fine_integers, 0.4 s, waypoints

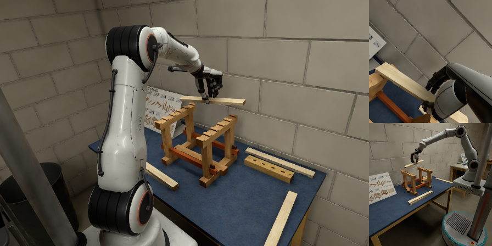R 743 285 367, 14 -7 -99, 98 15 12, 29, tips 21 41 176, 34 92 178, 9 92 178, -14 60 80, -31 59 72. Base. Camera -75 -380 804, 60 64 -47, 69 -72 -10
74305,28466,36726,19561,22604,478,2949,2118,4127,17602,3360,9181,17816,875,9233,17772,-1412,6014,7963,-3093,5899,7223,0,0,0

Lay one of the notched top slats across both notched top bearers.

76980,31516,33777,21871,22261,209,1482,2441,7534,16406,3051,7250,17195,804,7504,17115,-1453,5987,7970,-3033,5896,7215,-6,-26,-1
